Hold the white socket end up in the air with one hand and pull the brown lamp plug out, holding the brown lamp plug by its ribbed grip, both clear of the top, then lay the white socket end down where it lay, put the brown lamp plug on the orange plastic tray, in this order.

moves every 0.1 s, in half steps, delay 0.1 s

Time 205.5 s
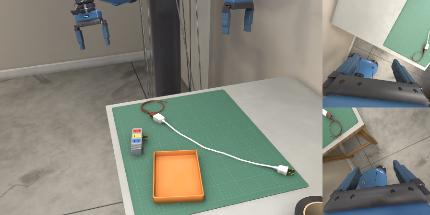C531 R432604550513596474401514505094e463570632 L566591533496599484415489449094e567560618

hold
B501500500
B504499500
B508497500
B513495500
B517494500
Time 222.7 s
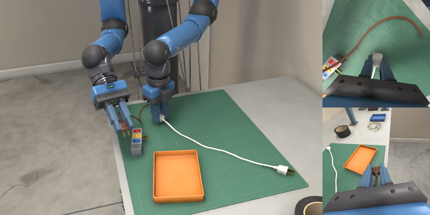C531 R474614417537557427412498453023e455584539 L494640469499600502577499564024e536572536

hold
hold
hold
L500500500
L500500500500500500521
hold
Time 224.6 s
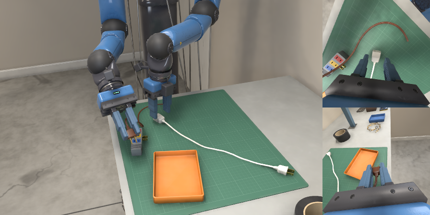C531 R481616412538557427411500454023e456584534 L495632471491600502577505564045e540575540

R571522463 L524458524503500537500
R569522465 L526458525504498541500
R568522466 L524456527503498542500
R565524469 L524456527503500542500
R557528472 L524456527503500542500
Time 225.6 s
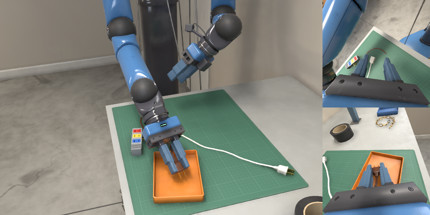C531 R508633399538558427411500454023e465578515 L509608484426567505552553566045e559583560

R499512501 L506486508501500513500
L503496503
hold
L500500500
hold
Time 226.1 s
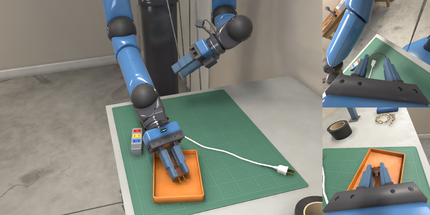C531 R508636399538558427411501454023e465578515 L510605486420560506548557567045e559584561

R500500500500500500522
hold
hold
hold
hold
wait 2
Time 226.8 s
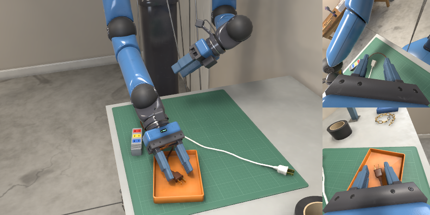C531 R508636399538558427411501454045e465578515 L510605486420560506548557567045e559584561

hold
R499492501
R499480504
R496462510
R492446520
R483432531
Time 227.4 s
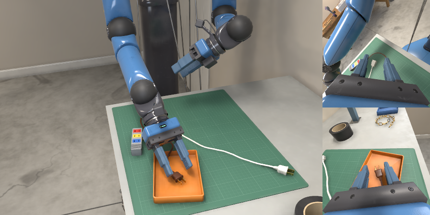C531 R507630400538558427411500454045e463580520 L510605486420560506548557567045e559584561

R477428545
R475426551
R476432550
R483450537
R490472521
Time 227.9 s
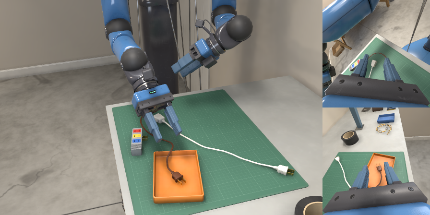C531 R501611413537558427411500454045e459584533 L510605486420560506548557567045e559584561

R496488507
hold
hold
R500498500
hold
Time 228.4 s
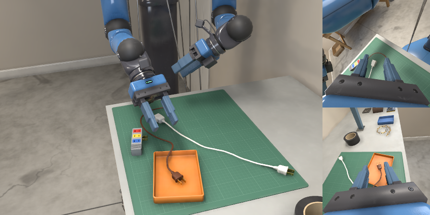C531 R500608414538558427411501454045e459584534 L510605486420560506548557567045e559584561

hold
hold
hold
hold
hold
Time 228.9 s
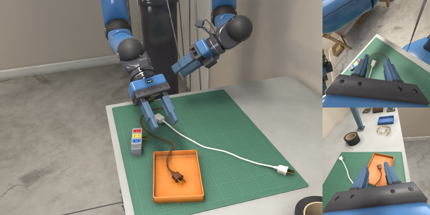C531 R500608414538558427411501454045e459584534 L510605486420560506548557567045e559584561

hold
hold
hold
hold
hold
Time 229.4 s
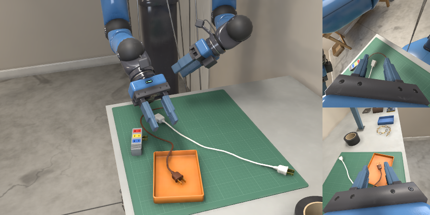C531 R500608414538558427411501454045e459584534 L510605486420560506548557567045e559584561

done
